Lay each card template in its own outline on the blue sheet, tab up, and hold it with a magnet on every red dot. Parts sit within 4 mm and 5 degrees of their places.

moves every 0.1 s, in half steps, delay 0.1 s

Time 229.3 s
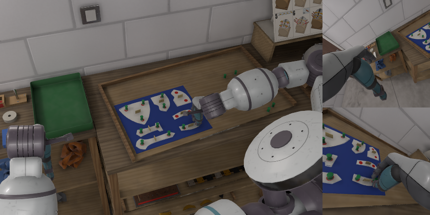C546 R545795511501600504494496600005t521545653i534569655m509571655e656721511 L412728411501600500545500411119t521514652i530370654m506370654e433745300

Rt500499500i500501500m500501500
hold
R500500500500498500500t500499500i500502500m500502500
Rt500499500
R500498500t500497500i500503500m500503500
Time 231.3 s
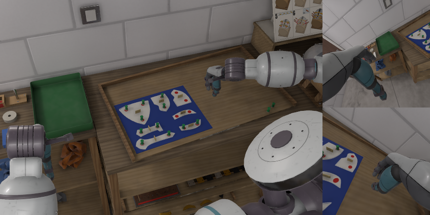C546 R566784551500600503473497596022t521537653i534580655m509579655e687722502 L412728411501600500545500411119t521514652i530370654m506370654e433745300

R554502604502482501500e532518487
R553500603502480501500e522516491
R554502601502482501500e515510494
R548512592502486501500
R541520579502492501500
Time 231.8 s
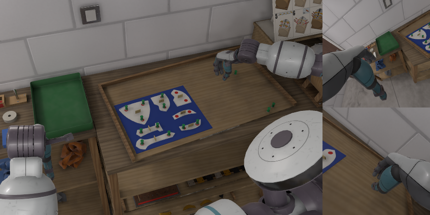C546 R580785578499600503456497590022t521537653i534580655m509579655e694726499 L413728411501600500545500411119t521514652i530370654m506370654e433745300

R525528549
R511526521
R500516503
R500506500500500500500
hold
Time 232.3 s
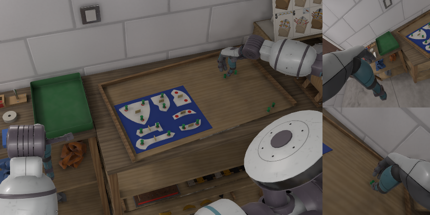C546 R586790589499600503453497588022t521537653i534580655m509579655e694730499 L412728411501600500545500411119t521514652i530370654m506370654e433745300

R500500500
Rt500502500i500498500m500498500
R498508499t500506500i500494500m500494500
R498516499
R500522500t500505500i500494500m500494500
R500520500t500505500i499494500m500494500
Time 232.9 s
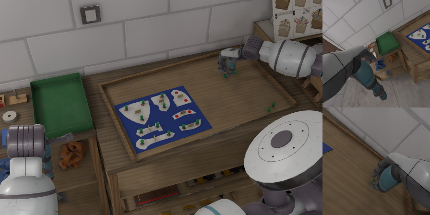C546 R586792589499600503453497588013t521541653i534575655m509574655e694730499 L412728411501600500545500411119t521514652i530370654m506370654e433745300

R500516500t500505500i499494500m500494500
R500510500t500505500i500494500m500494500
Rt500501499i500498499m500498499
Rt500502499
hold
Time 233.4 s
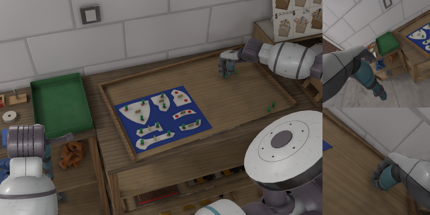C546 R586795589499600503453497588003t521545654i534568655m509568656e694732500 L412728411501600500545500411119t521514652i530370654m506370654e433745300

hold
hold
R500482500e501486498
R496462495500498500500e501480498
R480440480e497472498
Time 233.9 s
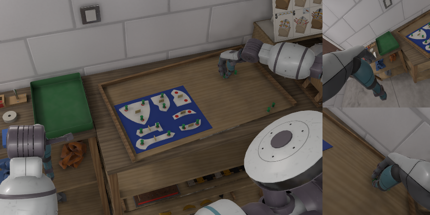C546 R586794589499600503453497588004t521545653i534569655m509568655e694731500 L413728411501600500545500411119t521514652i530370654m506370654e433745300

R463436459500498500500
R443454439500492500500
R432480428500488500500
R425496423500486500500e478488509
R425500423498484499500e474488511
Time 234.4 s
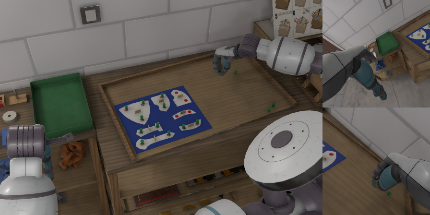C546 R575782578498600503448496586004t521545653i534569655m509568655e692726500 L412728411501600500545500411119t521514652i530370654m506370654e433745300

R426500422498482499500e470492513
R426500422500482500500e470494513
R428500423500484500500e468492513
R426500422499484502500e462488514
R426502422497482500500e462490514
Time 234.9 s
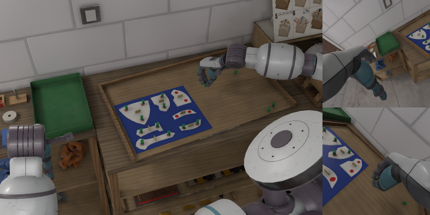C546 R556782558498600504436496577004t521545653i534569655m509568655e684723503 L413728411501600500545500411119t521514652i530370654m506370654e433744300

R426500422500482500500e456490515
R428502423500482500500e454494515
R426500422499484502500e449490514
R428506423497484500500
R431512425498486499500
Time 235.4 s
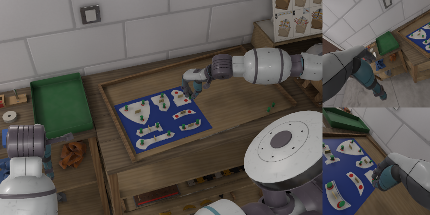C546 R536782537498600503425496566004t521545653i534569655m509568655e672721507 L412728411501600500545500411119t521514652i530370654m506370654e433745300

R442534438500490500500
R457554455499494502500e460518513
R478558476
R493542492
R501526498
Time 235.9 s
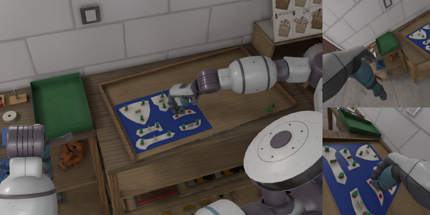C546 R523791523498600502420497560004t521545653i534569655m509568655e660723510 L412728411501600500545500411119t521514652i530370654m506370654e433744300

R500508500
hold
hold
hold
hold
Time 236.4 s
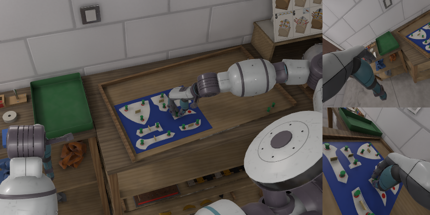C546 R523794523497600502420497560004t521544654i534569655m509568655e660725511 L412728411501600500545500411119t521514652i530370654m506370654e433745300

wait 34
Rt501502500
R502502501500498500500t500501500m500499500
Rt500499500i500501500m500501500
hold
Rt500499500i500501500m500502500
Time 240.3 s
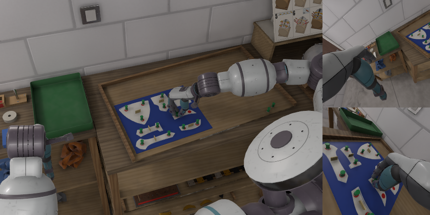C546 R523795523497600502420497559006t521543654i534570655m509569655e660725511 L413728411501600500545500411119t521514652i530370654m506370654e433745300

R500500500t500499500i500501500
R500494500t500498500i500503500m500503500
R500488500t500494500i500507500m500507500
R500480500500502500500t500494500i500508500m500509500
R500472497
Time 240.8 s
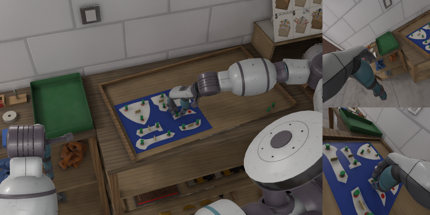C546 R523793523497600502420497560015t521539654i534575655m509574655e661725511 L412728411501600500545500411119t521514652i530370654m506370654e433745300

R504460485500502500500e506474495
R510456470501506498500t501500499e505470494
R520468445501514498500e508470493
R526490427500522500500e504480495
R524506428500522500500
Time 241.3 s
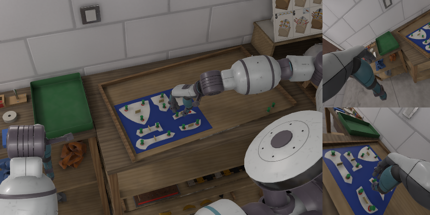C546 R526785515498600502424497565022t521537653i534579655m509580655e662719509 L413728411501600500545500411119t521514652i530370654m506370654e433745300

R518516446500518500500
R511524468
R504522488
R501514498
R500506500
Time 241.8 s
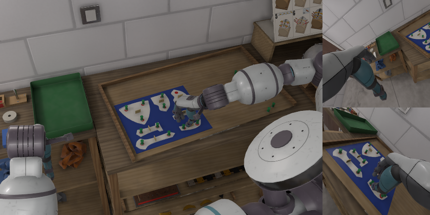C546 R529789505498600503432496573022t522537653i534579655m509580655e661720509 L412728411501600500545500411119t521514652i530370654m506370654e433745300

hold
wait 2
R500510500i500498500m500498500
R500520500t500504500i500495500m500495500
R500526500m500495500e496508502
R500524500i500495500m500494500
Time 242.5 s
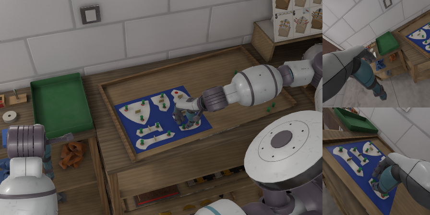C546 R530792505498600503432497573017t522539653i534576655m509576655e661722510 L412728411501600500545500411119t521514652i530370654m506370654e433745300

R500516500t500503501i500495500m500494500
R500510500t500503501i500495500m500494500
Rt500504500i500494500m500494500
Rt500506500i500494500m500494500
Rt500502499i499499499m500499499
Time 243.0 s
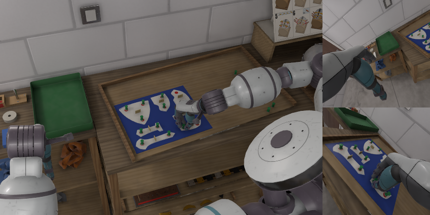C546 R530795505498600503432497573005t522543654i534569655m510568655e661723510 L412728411501600500545500411119t521514652i530370654m506370654e433745300

Rt500503499m499500499
Ri499500499
hold
hold
R500498503
R504498505
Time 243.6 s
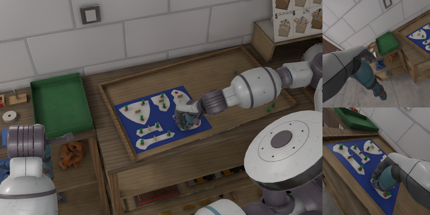C546 R530795505498600503432497573005t522544653i534570655m509568655e661723510 L412728411501600500545500411119t521514652i530370654m506370654e433745300

R504500505500502500500
hold
hold
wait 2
Rt500501500i500499500
Rt500499500i500499500
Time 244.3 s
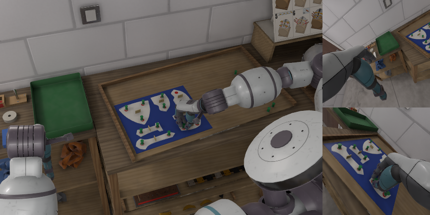C546 R530795506498600503432497573005t522544653i534570655m509568655e661723510 L412728411501600500545500411119t521514652i530370654m506370654e433745300

Ri500501500m500501500
hold
hold
hold
Rt500494500i498507500
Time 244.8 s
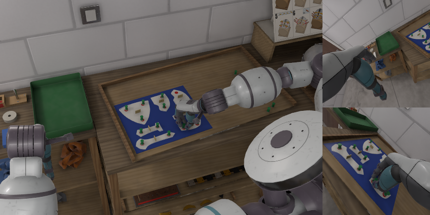C546 R530795506498600503432497573007t521543653i534571655m509569655e661723510 L412728411501600500545500411119t521514652i530370654m506370654e433745300

hold
Ri498507500
Ri497507500
Ri498507500
Ri499507500
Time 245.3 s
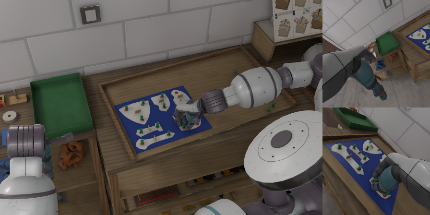C546 R530795506498600503432497573017t521537653i531579655m509569655e661723510 L412728411501600500545500411119t521514652i530370654m506370654e433745300

Ri500508500
Ri500508500
Ri500507500
hold
hold
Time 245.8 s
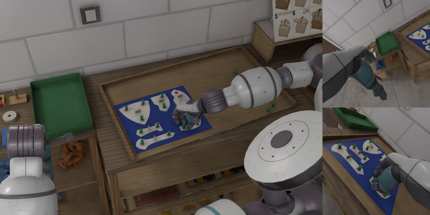C546 R530795506498600503432497573023t521537653i530592655m509569655e661723510 L412728411501600500545500411119t521514652i530370654m506370654e433745300

hold
R500498500
R500496500
R500490500
R500484500
R500472500
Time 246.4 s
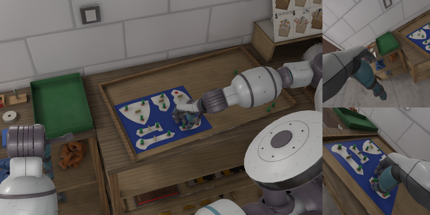C546 R530794506498600503432497573024t521537653i530593655m509569655e661723510 L412728411501600500545500411119t521514652i530370654m506370654e433745300

R500466500e504476495
R500476500
hold
hold
hold
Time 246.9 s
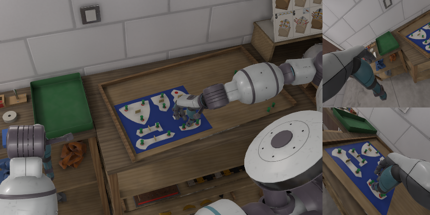C546 R530788505498600503432497573024t521537653i530593655m509569655e662719509 L413728411501600500545500411119t521514652i530370654m506370654e433745300

R500494500i504499500m500510500
R500488500i504495500
R500490500i503492500
Ri500490500
Ri500494500
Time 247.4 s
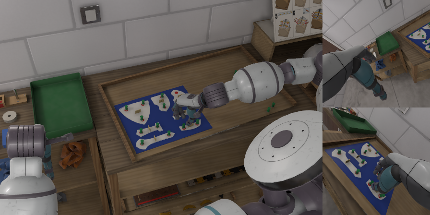C546 R530787506498600503432497573026t521537653i534589655m509578655e662719509 L413728411501600500545500411119t521514652i530370654m506370654e433745300

Ri500494500
Ri500496500
hold
hold
R516494505
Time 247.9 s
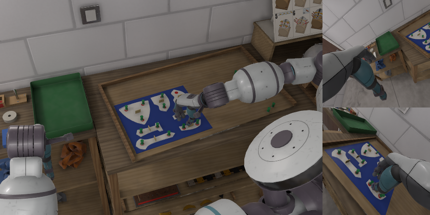C546 R530787506498600503432497573022t521536653i534580655m509579655e662719509 L412728411501600500545500411119t521514652i530370654m506370654e433745300

R537488511
R567488518
R590492523e597504471
R602496527
R605498527
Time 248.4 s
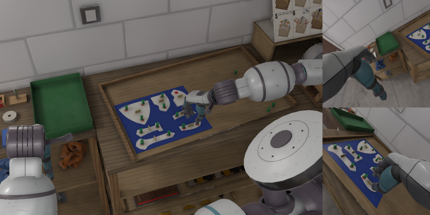C546 R542785509498600503432496573022t521536653i534579655m509579655e676720506 L412728411501600500545500411119t521514652i530370654m506370654e433745300

R605502527e612526452
R604500529e607522445
R604500529e603524440
R604498529e600524435
R605498527e592528432
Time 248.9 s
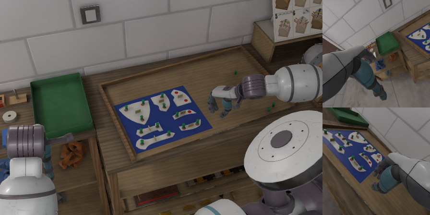C546 R570785516497600503432496573022t521536653i534579655m509579655e705726492 L412728411501600500545500411119t521514652i530370654m506370654e433745300

R605500527e590532428
R604500529e584534426
R604502529e575534424
R604500529
R604500529
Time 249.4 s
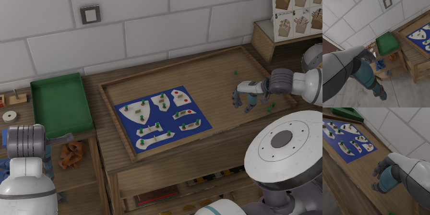C546 R597785523497600503432496573022t521536653i534579655m509579655e728734473 L413728411501600500545500411119t521514652i530370654m506370654e433745300

R604500529
R602504527
R589512525
R570520520
R542526511
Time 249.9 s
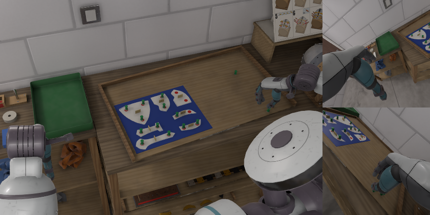C546 R624786530497600503432496573022t521536653i534579655m509579655e742743453 L413728411501600500545500411119t521514652i530370654m506370654e433745300

R516524505
R502514501
hold
hold
R500500500500498500500
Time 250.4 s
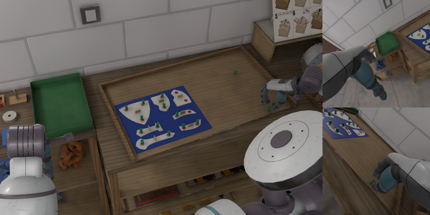C546 R629790531498600503432497573022t521536653i534579655m509579655e744744450 L412728411501600500545500411119t521514652i530370654m506370654e433745300

hold
hold
R502510501t500502500i500497500m500498500
R503518500500502500500t500505500i500494500m500495500
R503522500t500505500i500494500m500495500
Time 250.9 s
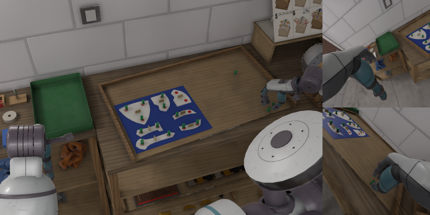C546 R629791532498600503432497573021t521537653i534579655m509578655e744744450 L412728411501600500545500411119t521514652i530370654m506370654e433745300

R502520501t500505500i500494500m500495500
R500516503t500505500i500494500m500495500
R500510500t500505500i500494500m500495500
Rt500503500m500494500
Rt500500499i500499499m500494499
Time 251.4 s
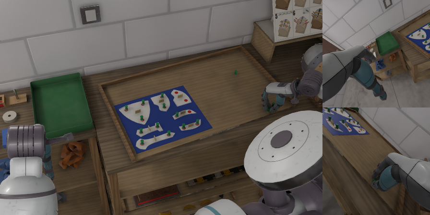C546 R630795532498600503432497573006t521544654i534570655m509570655e745745449 L412728411501600500545500411119t521514652i530370654m506370654e433745300

Rt500503499i499496499m500499499
Rm500501499
hold
hold
R500480500
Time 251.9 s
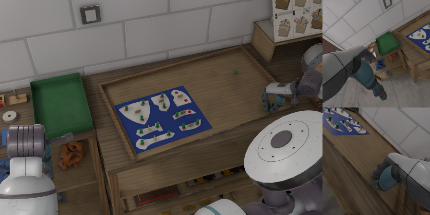C546 R630795532498600503432497573004t521544654i534568656m509569654e745745449 L412728411501600500545500411119t521514652i530370654m506370654e433745300

R494460501
R473440499500502500500
R444436498500504500500
R416454499500512500500
R398480498501522498500e441458588 Le498500499
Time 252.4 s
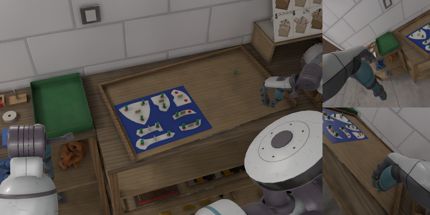C546 R624785531497600503433496574004t520544654i534568656m509569654e742742454 L413728411501600500545500411119t521514652i530370654m506370654e433745300

R391496498501528498500e426450594
R390498497500528500500
R392502496500530500500
R390500497502530501500
R390500497502530501500t502504499i500498499e387454590
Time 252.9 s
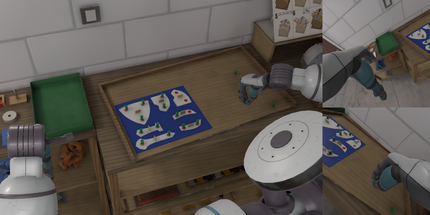C546 R597782531499600503452497588004t520544654i534568656m509569654e723731478 L412728411501600500545500411119t521514652i530370654m506370654e433744300

R391500498500530500500
R391500498501530498500
R391500495501530498500
R391502495502530501500e357466560
R391500498502530501500e357468550
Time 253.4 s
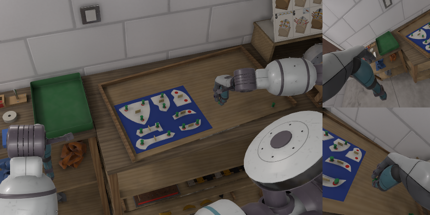C546 R568782530500600503478497597004t521544653i534569655m509569654e690721500 L412728411500600500545500411119t521514652i530370654m506370654e433744300

R391504498502530501500e356476541
R395514496500526500500e362492533
R414536498501518498500e386508524
R438554498501510498500e420518517
R470556500
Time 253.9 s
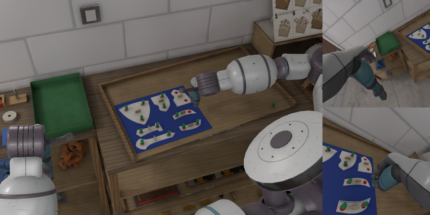C546 R541786530501600503502497600004t521544653i534569655m509569654e655717510 L412728411501600500545500411119t521514652i530370654m506370654e433744300

R490544500
R501526498
R500508500
Rt500503499
hold
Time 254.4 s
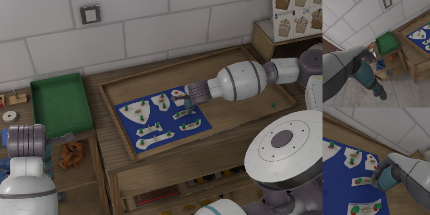C546 R537795530501600503503496600004t522545653i534568655m509570655e649721512 L413728411501600500545500411119t521514652i530370654m506370654e433745300

R500500500
hold
hold
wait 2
R502498501t500501500i499501500m500501500
R502498501499498502500t500496500i500506500m500505500
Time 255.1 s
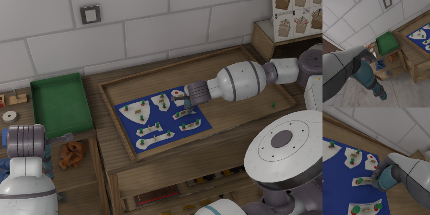C546 R537795530501600504503496600003t522545653i534567655m509570655e649722512 L412728411501600500545500411119t521514652i530370654m506370654e433745300

Rt500492500i500510500m500508500
R503498500i500510500m500508500
R501496498
R500492500500502500500
R500488500
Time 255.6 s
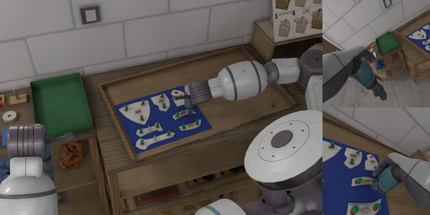C546 R537795530500600503503497600021t521537653i534579655m509579655e650722512 L413728411501600500545500411119t521514652i530370654m506370654e433745300

R500480500
R503472502
R514462515
R530460533500498500500e534480491
R552470554500494500500e564490488
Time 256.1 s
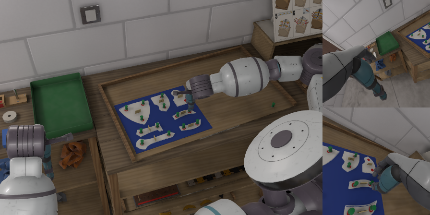C546 R539788532500600503503497600022t522537653i534579655m509579655e651719511 L412728411501600500545500411119t521514652i530370654m506370654e433745300

R568486569500490500500e584502486
R576496578500486500500e590514483
R575498580502484501500e591512479
R574500578502482501500e585514477
R574498578500482500500
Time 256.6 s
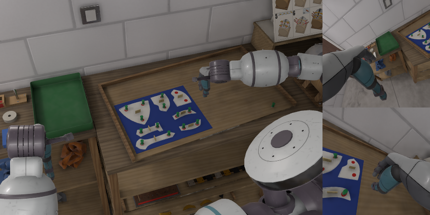C546 R557785550500600503492497600022t522537653i534579655m509579655e671720507 L413728411501600500545500411119t521514652i530370654m506370654e433745300

R574498578500482500500
R575500580500484500500e565518477
R575502580502484501500e558514476
R574500578502484501500e557512475
R575502577500482500500e550516477
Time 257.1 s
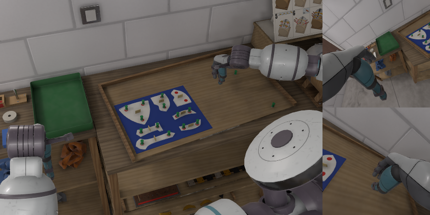C546 R576785571500600503476497597022t522537653i534579655m509580655e689724501 L413728411501600500545500411119t521514652i530370654m506370654e433745300

R574496578500482500500e539516482
R575502580502484501500e532514484
R572506577502486501500e524512488
R562510567502490501500
R550520553500494500500
